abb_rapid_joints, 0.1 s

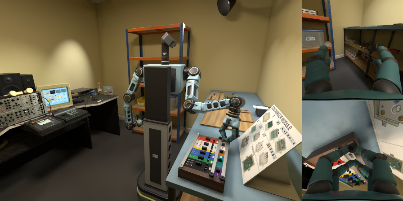R joints -38 0 116 98 21 -115 6, -259 -504 928, -22 13 -97, -49 -87 0, 13, tips 18 -15 130, 19 14 130, -19 7 128, -19 -3 127. L joints -9 34 -80 37 48 96 89, 205 261 733, 83 -54 10, -55 -83 4, 112, tips 19 66 131, 19 -66 131, -19 -66 131, -19 66 131. Torso joints 767. Base. Camera -1157 -463 1401, 86 43 -28, 44 -90 -2
T_ROB_R: MoveAbsJ [-38.3,-0.5,116.5,97.9,21.0,-114.5,6.3], vmax, fine, tool0;
T_ROB_R: g_MoveTo 12.8;
T_ROB_R: Set_thumb [17.9,-15.3,130.0];
T_ROB_R: Set_index [18.6,13.7,130.0];
T_ROB_R: Set_middle [-18.6,6.7,127.8];
T_ROB_R: Set_ring [-18.6,-3.4,127.5];
T_ROB_L: MoveAbsJ [-8.7,34.0,-79.6,37.0,47.9,96.2,88.7], vmax, fine, tool0;
T_ROB_L: g_MoveTo 111.7;
T_ROB_L: Set_thumb [18.6,66.1,131.1];
T_ROB_L: Set_index [18.6,-66.0,131.1];
T_ROB_L: Set_middle [-18.6,-66.0,131.1];
T_ROB_L: Set_ring [-18.6,66.1,131.0];
Set_torso [767.4];
Set_base [0.0,0.0,0.0];

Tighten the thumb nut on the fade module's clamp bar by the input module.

T_ROB_R: MoveAbsJ [-40.6,0.1,115.0,95.4,23.9,-115.8,18.5], vmax, fine, tool0;
T_ROB_R: g_MoveTo 0.4;
T_ROB_R: Set_thumb [18.6,5.5,120.1];
T_ROB_R: Set_index [18.6,-17.0,111.7];
T_ROB_R: Set_middle [-18.6,-15.3,113.8];
T_ROB_R: Set_ring [-18.6,18.1,112.7];
T_ROB_L: MoveAbsJ [-8.7,33.8,-79.6,36.6,47.8,96.3,88.8], vmax, fine, tool0;
Set_base [-0.1,0.0,0.0];
